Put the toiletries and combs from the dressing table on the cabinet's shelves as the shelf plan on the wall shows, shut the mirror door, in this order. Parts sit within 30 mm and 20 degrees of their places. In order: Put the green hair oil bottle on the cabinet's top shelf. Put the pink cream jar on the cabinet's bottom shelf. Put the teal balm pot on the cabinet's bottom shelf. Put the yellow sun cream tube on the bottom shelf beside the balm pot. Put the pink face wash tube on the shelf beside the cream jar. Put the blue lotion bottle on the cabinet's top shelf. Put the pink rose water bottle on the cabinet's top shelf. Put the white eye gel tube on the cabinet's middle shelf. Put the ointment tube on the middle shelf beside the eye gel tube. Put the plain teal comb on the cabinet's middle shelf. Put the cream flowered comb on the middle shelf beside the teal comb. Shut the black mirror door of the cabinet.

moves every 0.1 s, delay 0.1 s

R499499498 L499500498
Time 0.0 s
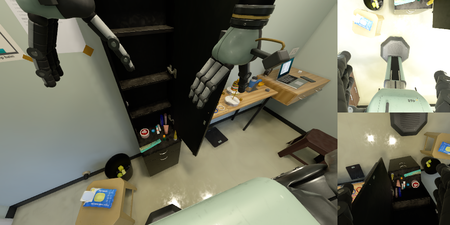C545 R531546312500600500405500469126t500425645i523574647m500574647r477574647e593480268 L454526308500600500595500532126t500576645i523426647m500426647r477426647e430469235 E482545

R500498495502497502500e507503494 L504506500
R503495489504492506500e519509484 L511517502
R505494486505490509500e528516481 L518528505501500500500e475510521
R505494486505489510500 L524536507502500499500e471514526
R504495488505488509500 L526542508505500497500
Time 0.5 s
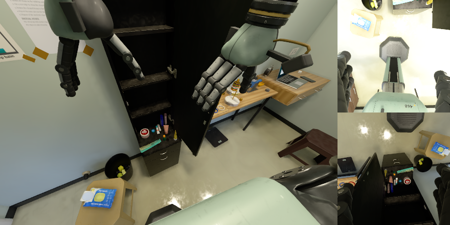C545 R533544308490599505409493458126t500425645i523574647m500574647r477574647e601484262 L460535310500600501595500532126t500576645i523426647m500426647r477426647e424472240 E482545

R503495490505488509500e525521488 L525544509508501494500
R502495490504489509500e525523487 L523546508511501492500
R501495488505489509500e525527493 L521547505513500490500
R502495486505489509500e525530498 L519548503513499488500
R504494485505489509500 L517550502513499487500
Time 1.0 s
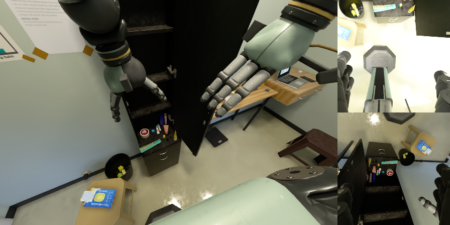C545 R534542303472595510423483439126t500425645i523574647m500574647r477574647e615497257 L473560315512598518594482530126t500576645i523426647m500426647r477426647e405484255 E482545

R504495489503492506500 L512551501513498486500
R501498495501496502500 L507551500513498485500e467534513
L501552499511496484500e468538511
L496551496510495484500e468543510
L491550493509494484500
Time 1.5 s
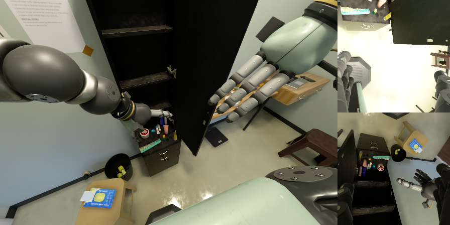C545 R534541300464593510431480431126t500425645i523574647m500574647r477574647e622506257 L479588317535585540583452528126t500576645i523426647m500426647r477426647e388502263 E482545

R500499498 L487549491508492485500
L486542490506492487500
L487532491503493491500
L488525493502493493500
L490523494502493493500e475551483
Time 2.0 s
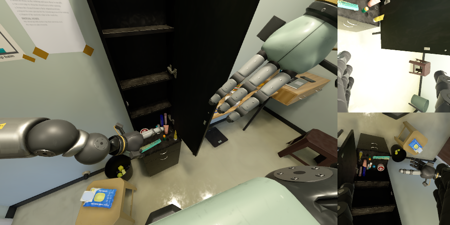C545 R535540300464593510431480431126t500425645i523574647m500574647r477574647e623506257 L473610313547570554566432532126t500576645i523426647m500426647r477426647e371529264 E482545

L495516494502496494500e477567482
L496507497501498497500e485570482
L495502499e493546487
Le498517494
hold
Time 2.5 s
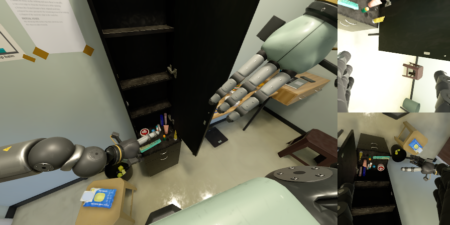C545 R535540300464593510431480431126t500425645i523574647m500574647r477574647e623506257 L470615312548566558559427535126t500576645i523426647m500426647r477426647e362558256 E482545

hold
hold
hold
hold
hold
hold
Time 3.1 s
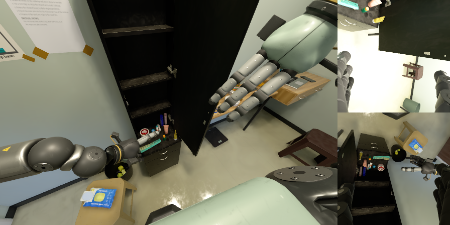C545 R535540300464593510431480431126t500425645i523574647m500574647r477574647e622506257 L470615312548566557559427535126t500576645i523426647m500426647r477426647e361559256 E482545

R500499497
R500498496
hold
hold
hold
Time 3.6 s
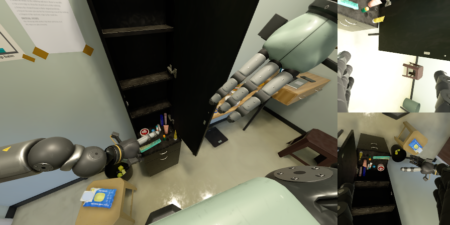C545 R535540299464593510431480431126t500425645i523574647m500574647r477574647e622506256 L470615312548566557559427534126t500576645i523426647m500426647r477426647e361559256 E482545

L497507509502495499500
L495514519504491496500
L494518523506488494500
L493518522508486492500
L493517519509485491500
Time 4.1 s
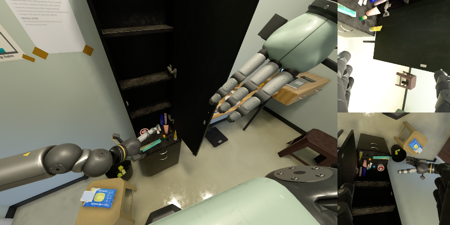C545 R535540299464593510431480431126t500425645i523574647m500574647r477574647e622506256 L468621320543559568549421537126t500576645i523426647m500426647r477426647e361568253 E482545

L492516517508484491500
L491516515508484490500
L491516514508484490500
L490517512507484490500
L489518509507484489500e522538493
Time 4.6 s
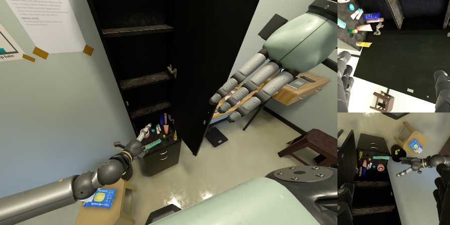C545 R535540299464593510431480431126t500425645i523574647m500574647r477574647e622506256 L464631330530543585524410537126t500576645i523426647m500426647r477426647e365592244 E482545

R500500499 L488518505507484488500
L487519501506485488500
L486518495505485488500
L485517490504484488500
L485516485502484488500
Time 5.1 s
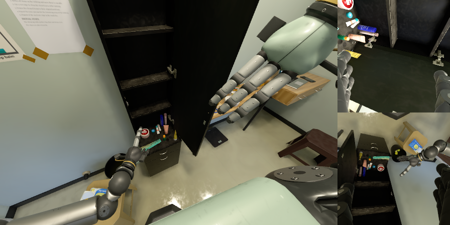C545 R535541300464593510431480431126t500425645i523574647m500574647r477574647e622506257 L456641331513530594495405531126t500576645i523426647m500426647r477426647e376610238 E482545

L486514481500485488500
L485513478498485488500e518522475
L483514476496484489500e520524466
L481514474494484490500e521522461
L479514473492485492500e521519461
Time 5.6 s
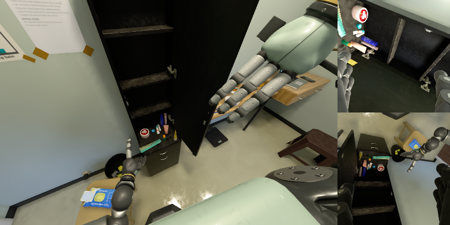C545 R535541300464593510431480431126t500425645i523574647m500574647r477574647e622506257 L447650320492533594466410529126t500576645i523426647m500426647r477426647e385622226 E482545

L476515474490486495500e520515463
L472517474488486496500e522512463
L468518475487486498500e522509462
L464521474488487501500e522507460
L462520475491490502500e511499459
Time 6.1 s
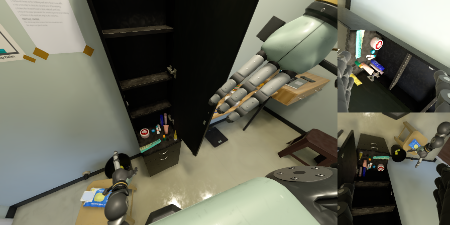C545 R535541300464593510431480431126t500425645i523574647m500574647r477574647e622506257 L432659306473553580451420536126t500576645i523426647m500426647r477426647e396630205 E482545

L463519478495494501500e494489465
L468516483e479482477
L474513487
L485507493
hold
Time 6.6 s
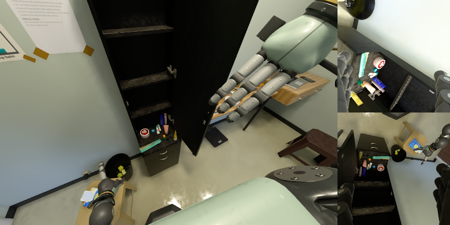C545 R535540300464593510431480431126t500425645i523574647m500574647r477574647e622506257 L416668297466557575450422537126t500576645i523426647m500426647r477426647e391623190 E482545

hold
hold
hold
hold
L499499498
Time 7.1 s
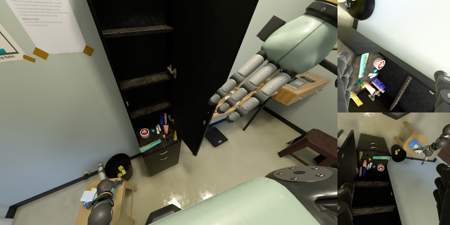C545 R535540300464593510431480431126t500425645i523574647m500574647r477574647e622506257 L415668297466557575450422537126t500576645i523426647m500426647r477426647e390622189 E482545

hold
hold
hold
L501499499507488484500
L500499499515475467500
L500499499518470461500
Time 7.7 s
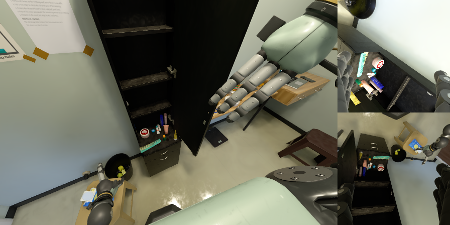C545 R535540300464593510431480431126t500425645i523574647m500574647r477574647e622506257 L415668297466557575440426530126t500576645i523426647m500426647r477426647e390622188 E482545

L500499499519469460500
L500500499519469460500
L499500499518470460500e505500494
L499499499518470460500
L499499499519469459500
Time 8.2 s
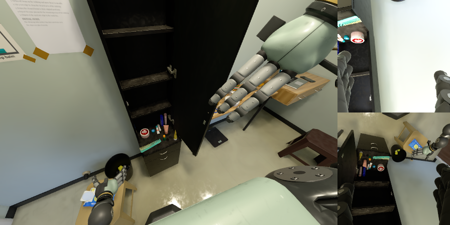C545 R535540300464593510431480431126t500425645i523574647m500574647r477574647e622506257 L415668297466557574407487467126t500576645i523426647m500426647r477426647e395624184 E482545

L500500499519470460500
L500500499519470460500
L500500499518470460500e509501493
L500499499518470460500
L499499499519469460500
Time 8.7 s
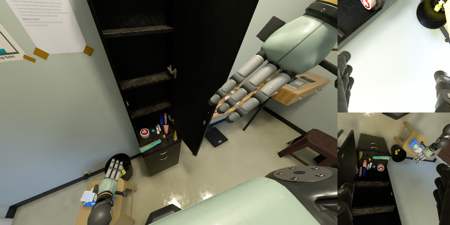C545 R535541300464593510431480431126t500425645i523574647m500574647r477574647e622506257 L415668297466557574458561433126t500576645i523426647m500426647r477426647e400625180 E482545

L500500499519469460500
L500500499519470460500e510502493
L500499499518470460500
L499499499519469460500
L500500499519469460500
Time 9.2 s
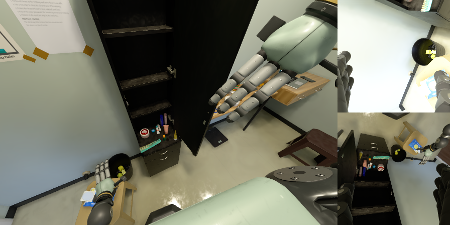C545 R535540300464593510431480431126t500425645i523574647m500574647r477574647e622506257 L415668297466557574548579461126t500576645i523426647m500426647r477426647e407626175 E482545

L500500499519470460500
L500500499519470460500e512499493
L499499499518470460500
L499500499517472463500
L499500499511482477500
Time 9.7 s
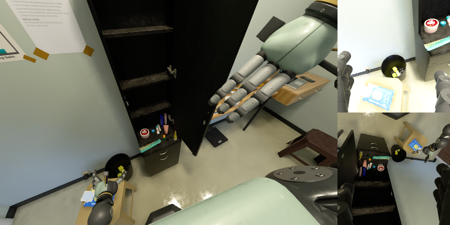C545 R535541300464593510431480431126t500425645i523574647m500574647r477574647e622506257 L415668297466558574594523525126t500576645i523426647m500426647r477426647e415627171 E482545

hold
hold
L500500499500500500500
hold
B501496501
B504489502
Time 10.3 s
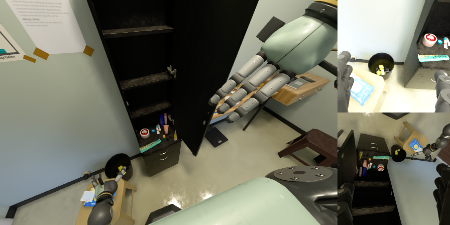C545 R535541300464593510431480431126t500425645i523574647m500574647r477574647e622506257 L415668297466557574591501541126t500576645i523426647m500426647r477426647e419627170 E482545

B507480504
L502499502 B510472505
B512464506
B515457508
B517451509
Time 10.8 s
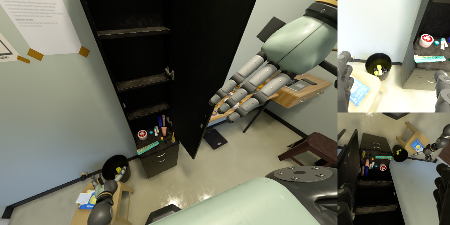C545 R535541300464593510430481431126t500425645i523574647m500574647r477574647e623507258 L416668297466557574591501541126t500576645i523426647m500426647r477426647e419627171 E482545

B519446510
B520443511
B521439512
B522437512
B523435512
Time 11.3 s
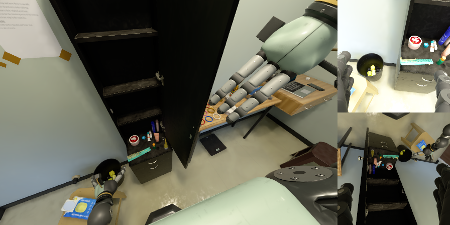C545 R535541300464593510431481431126t500425645i523574647m500574647r477574647e622506257 L415668297466557574591501541126t500576645i523426647m500426647r477426647e419627170 E482545

B523435512
B522435512
B522436512
B521440511
B520443510
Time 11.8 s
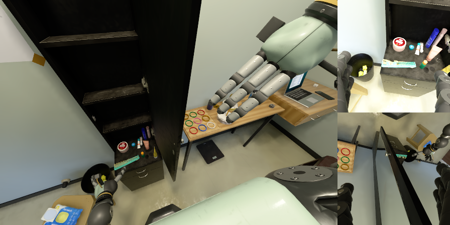C545 R535541300464593510431480431126t500425645i523574647m500574647r477574647e622506257 L415668297466557574591501541126t500576645i523426647m500426647r477426647e418627170 E482545

B518448510
B516455509
B514461507
B511467506
B508474505
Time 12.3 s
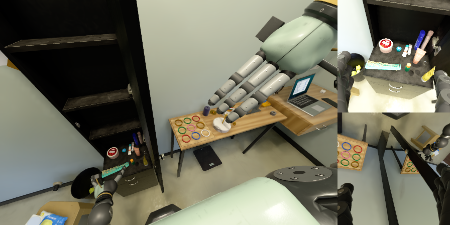C545 R534541300464593510431480431126t500425645i523574647m500574647r477574647e621506257 L415668297466557574591501541126t500576645i523426647m500426647r477426647e417627169 E482545

B506482503
B504491501
hold
hold
hold
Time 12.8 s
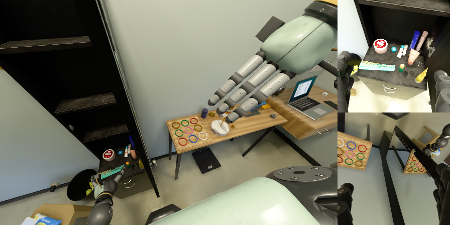C545 R534541300464593510431480431126t500425645i523574647m500574647r477574647e621506257 L414668296466557574591501541126t500576645i523426647m500426647r477426647e417627169 E482545

hold
hold
hold
hold
hold
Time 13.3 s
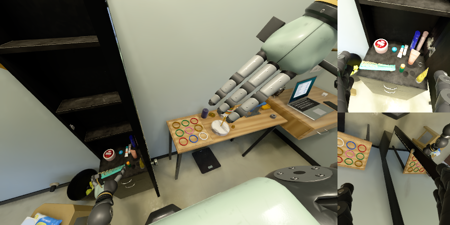C545 R535541300464593510431480431126t500425645i523574647m500574647r477574647e622506257 L415668297466557574591501541126t500576645i523426647m500426647r477426647e418627170 E482545

hold
E502499
E517488
E546469
E581446
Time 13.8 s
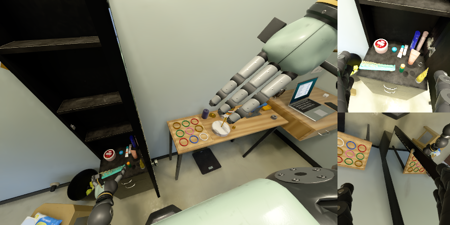C544 R536541299464593511429480432126t500425645i523574647m500574647r477574647e623507255 L416669298467557575592501540126t500576645i523426647m500426647r477426647e418627171 E483544

E611426
E628415
E629413
E614423
E586443
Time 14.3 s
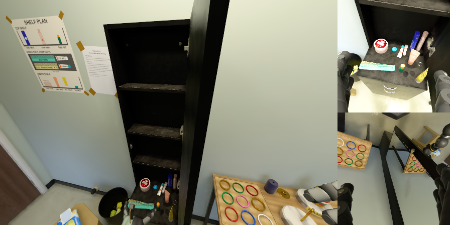C523 R567550264475593528404480479126t500425645i523574647m500574647r477574647e618516181 L465678326511557581599501486126t500576645i523426647m500426647r477426647e400636218 E514523

E551466
hold
hold
hold
hold
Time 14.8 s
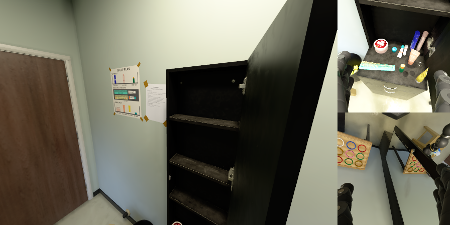C511 R576555241484593534402480508126t500425645i523574647m500574647r477574647e600521147 L496683330535557574590501457126t500576645i523426647m500426647r477426647e402641246 E531512

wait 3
R499503500e500504500 L499503500e500503500
R499508500e500509500 L499508500e500509500
R499513500e500514500 L499513500e500514500
R499517500e500518500 L500517500e500518500
R499522499e501522500 L500522500e500520500
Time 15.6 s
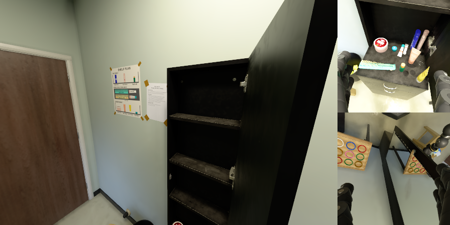C511 R576555241484593534402480508126t500425645i523574647m500574647r477574647e600521147 L497683330535557574590501457126t500576645i523426647m500426647r477426647e402641246 E532511

R499525499e503524500 L499526500e500521500
R499524500e502524500 L499525499e500521500
R498521500e500521500 L499521499e500521500
R498520500e499521500 L499520500e500521500
R498520500e500521500 L499520500e500521500
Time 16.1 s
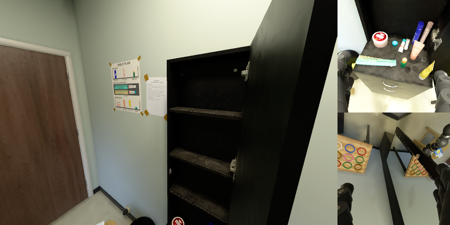C511 R576557241484593534402480509126t500425645i523574647m500574647r477574647e600522147 L497685330535557574590501457126t500576645i523426647m500426647r477426647e402641246 E532511

R499521499e500521500 L499521500e500521500
R499519499e500520500 L500519500e500520500
R499520500e500520500 L500520500e500520500
R499519500e500520500 L499519500e500520500
R499520500e500521500 L499520500e500521500
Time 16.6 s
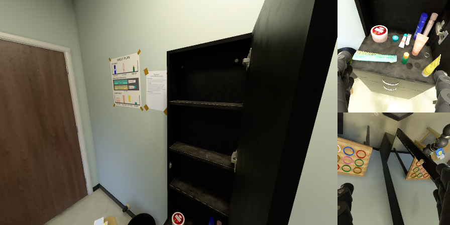C511 R576557241484593534402480508126t500425645i523574647m500574647r477574647e601522147 L497685330535557574590501457126t500576645i523426647m500426647r477426647e402641246 E532511

R499519500e499520500 L499519500e500521500
R499520500e499520500 L499520499e500521500
R498520499e500521500 L499520499e500521500
R498521499e501522500 L500521500e500521500
R499520500e500521500 L500520500e500521500
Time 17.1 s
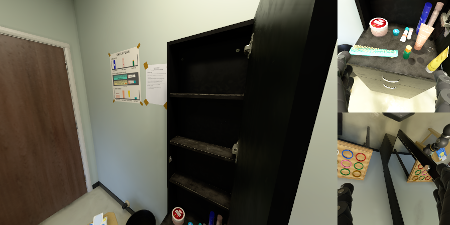C511 R576557241484593534402480508126t500425645i523574647m500574647r477574647e601522147 L497684330535557574590501457126t500576645i523426647m500426647r477426647e402641246 E532511

R500519500e499520500 L499520500e500521500
R499520500e499520500 L499520500e500521500
R498520500e500521500 L499520500e500521500
R499519500e500521500 L500520500e500521500
R499517499e498519500 L500517500e500521500
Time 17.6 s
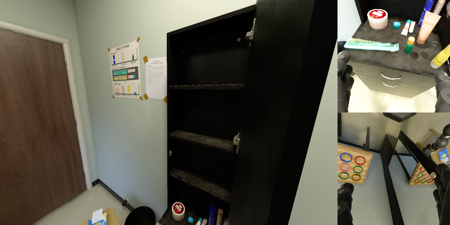C511 R576557241484593534402480509126t500425645i523574647m500574647r477574647e600522147 L497684330535557574590501457126t500576645i523426647m500426647r477426647e402641246 E532511

R499512499e496514500 L499512500e500518500
R499507500e497508500 L499507499e500511499
hold
hold
hold
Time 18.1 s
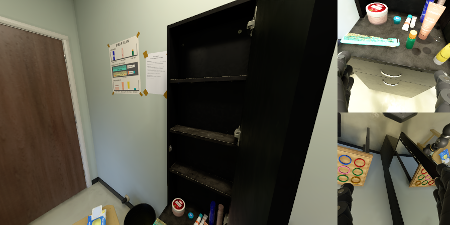C511 R576555241484593534402480509126t500425645i523574647m500574647r477574647e599520147 L497682330535557574590501457126t500576645i523426647m500426647r477426647e402641246 E532511

hold
hold
E495505
E477522
E454543
E442555
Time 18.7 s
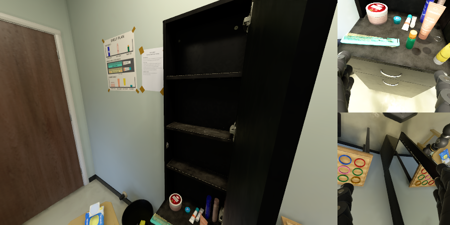C514 R575554245483593533402480504126t500425645i523574647m500574647r477574647e603520152 L492681330531557576592501461126t500576645i523426647m500426647r477426647e401640242 E529514

E451547
hold
hold
R499499499 L499500500
hold
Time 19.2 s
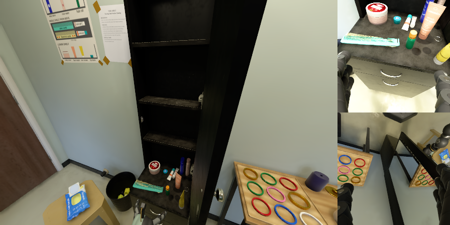C525 R570549260477593529403480484126t500425645i523574647m500574647r477574647e615515174 L471677328516557580598501480126t500576645i523426647m500426647r477426647e399635223 E517525

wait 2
L500500501500501500500
L501500505502508498500t500496500i500504500m500504500r500504500
L502500510504515496500t500493500i500507500m500507500r500507500
L501501510505517495500t500490500i500510500m500510500r500510500
L501501508506518495500t500489500i500510500m500510500r500510500
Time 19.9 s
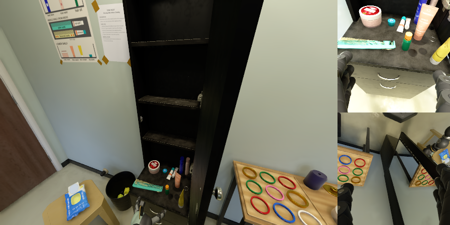C525 R569549260476593529403480484126t500425645i523574647m500574647r477574647e615515175 L471677330525555580595500470124t500572645i523430647m500430647r477430647e390631229 E517525

L501501505506518495500t500491500i500511500m500511500r500511500
L500501504507518495500t500492500i500511500m500511500r500511500
L500500504508517495500t500494500i500511500m500511500r500511500
L501500505509516495500t500494500i500511500m500511500r500511500
L502500509509516495500t500493500i500511500m500511500r500511500
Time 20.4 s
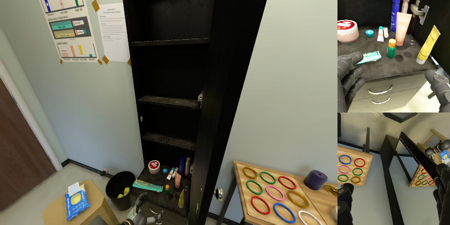C525 R569549260476593529403480484126t500425645i523574647m500574647r477574647e616515175 L473677333555542573581497441095t500559646i523446647m500446647r477446647e374619242 E517525

L504501514508514496500t500492499i500511500m500511500r500511500
L510501525504508498500t500491499i500511500m500511500r500511500
L515501536501503499500t500491500i500512500m500512500r500512500
L517500539t500490500i500512500m500512500r500512500e518516526
L514500532t500490500i500505500m500505500r500505500
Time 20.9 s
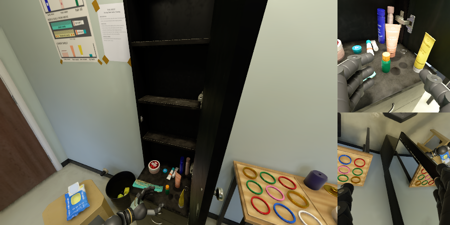C525 R569549260477593529403480484126t500425645i523574647m500574647r477574647e616515175 L477678344570530564568500426069t500549645i523462647m500462647r477462647e376621253 E517525

L507500518t500490500i500505500m500505500r500505500
L502500504t500490500
Lt500490500
Lt500491499i500506499m500506499r500506499
L501502501t500499500i500500499m500500499r500500499
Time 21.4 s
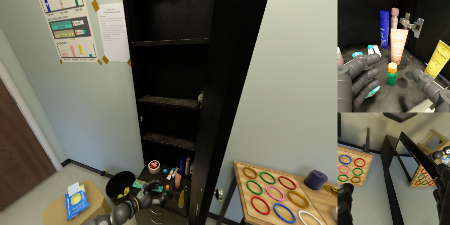C525 R569549260477593529403480484126t500425645i523574647m500574647r477574647e616515174 L481678353570531564568500426048t500536645i523470647m500470647r477470647e380624259 E517525

L506513506t500498500i500499500m500499500r500499500
L512525512t500499500
L515529515501500500500t500498500
L516528515
L513522512
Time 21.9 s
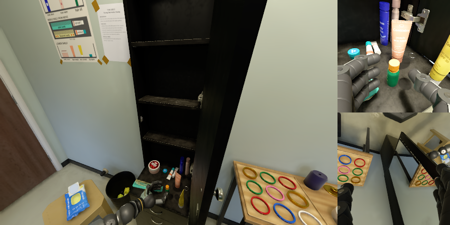C525 R569549260477593529403480484126t500425645i523574647m500574647r477574647e616515174 L485687358570530564568500426044t500532645i523471647m500471647r477471647e389631261 E517525

L511517509
L506509504
L502502501
hold
hold
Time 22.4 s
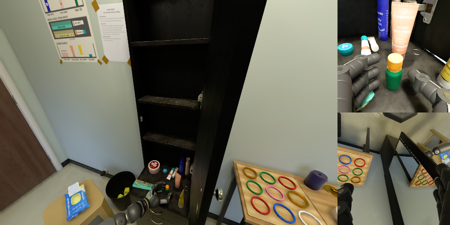C525 R569549260476593529403480484126t500425645i523574647m500574647r477574647e616515174 L490695362570530565568500426043t500531645i523471647m500471647r477471647e397635265 E517525

Lt500498500i500502500m500502500r500502500
Lt500494500i500506500m500506500r500506500
Lt500491500i500509500m500509500r500509500
Lt500489500i500511500m500511500r500511500
Lt500488500i500511500m500511500r500511500
Lt500496499i500502499m500502499r500502499
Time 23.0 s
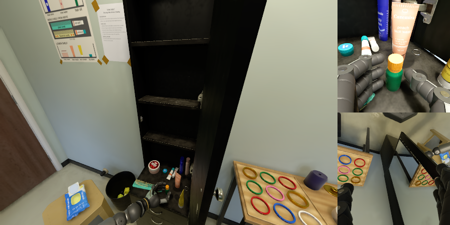C525 R569549260476593529403480484126t500425645i523574647m500574647r477574647e616515174 L490695362570530565568500426028t500524645i523478647m500478647r477478647e397635265 E517525

Lt500494498i500502499m500503499r500502499
Lt500491496i500502498m500505497r500503498
Lm500506498
Lt500491497i500504499m500508498r500505499
hold
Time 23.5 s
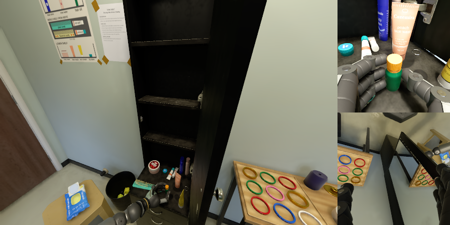C525 R569549260476593529403480484126t500425645i523574647m500574647r477574647e616515174 L490695362570530565568500426022t500520645i523483646m500480646r477482646e397635265 E517525

hold
L499486499
L499471499
L500458500e480487503
L501450501
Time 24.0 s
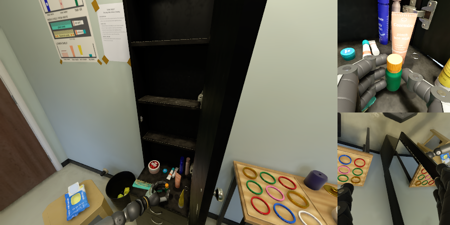C525 R569549260476593529403480484126t500425645i523574647m500574647r477574647e616515174 L490689362570530565568500426021t500520645i523483646m500481647r477483646e394634264 E517525

L502445502
L503445502500498500500
L504445502500496500500
L505445502500494500500e494493505
L505444503500492500500e498495508
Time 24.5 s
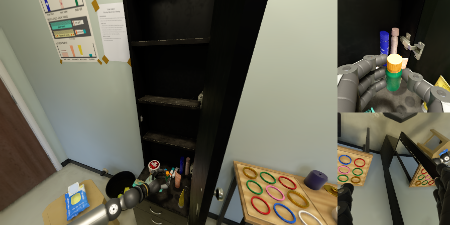C525 R569549260476593529403480484126t500425645i523574647m500574647r477574647e616515174 L491661363568531567570500429021t500520645i523483646m500481647r477483646e385627266 E517525

L506443503500491499500e503499509
L506445503500491499500e508503511
L507444503500490500500e513506515
L507446503500490500500e518508518
L507444503501490500500e523508522
